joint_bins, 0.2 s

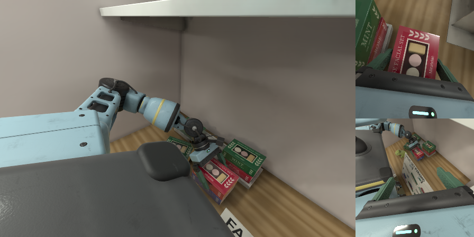R joints 91 72 -1 131 -40 86 4, 247 -234 490, 22 78 -58, 96 -26 1, 110. L joints 100 75 -103 116 -68 40 -58, 408 254 65, 12 -65 -75, -98 -18 0, 110. Torso joints 450. Base. Head 59 37. Camera 132 75 559, 41 69 -60, 86 -51 0

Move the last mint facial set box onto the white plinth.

127 128 129 128 128 128 128 255 136 132 134 134 129 138 137 254 128 128 128 128 128 128
